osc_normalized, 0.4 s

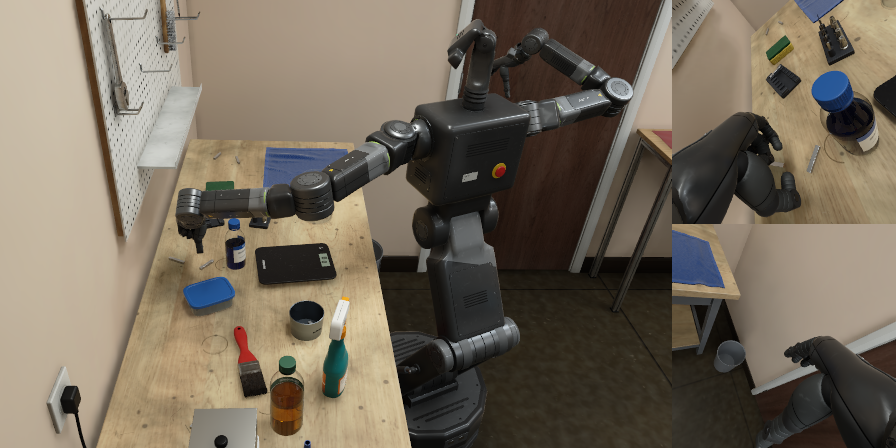R 330 -376 477, 0 0 -100, 95 30 0, 96, tips 15 -12 123, 21 106 124, 4 106 125, -13 107 122, -28 104 102. L 131 747 237, -1 2 -100, -98 22 2, 18, tips 17 -24 106, 17 -70 107, 6 -44 74, -10 -40 66, -21 -39 60. Base. Camera -1219 1054 1242, 73 -39 -56, -44 -90 5

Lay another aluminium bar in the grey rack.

[0.004, 0.004, -0.001, 0.000, 0.000, 0.000, -1.00, 0.000, 0.000, 0.000, 0.000, 0.000, 0.000, 0.000, 0.000, 0.000, 0.000, 0.000, 0.000, 0.000, 0.000, 0.000, 0.091, 0.007, -0.293, -0.030, -0.018, -0.013, 0.61, 0.000, 0.000, 0.000, 0.000, 0.000, 0.000, 0.000, 0.000, 0.000, 0.000, 0.000, 0.000, 0.000, 0.000, 0.000, 0.000, 0.000, 0.000]
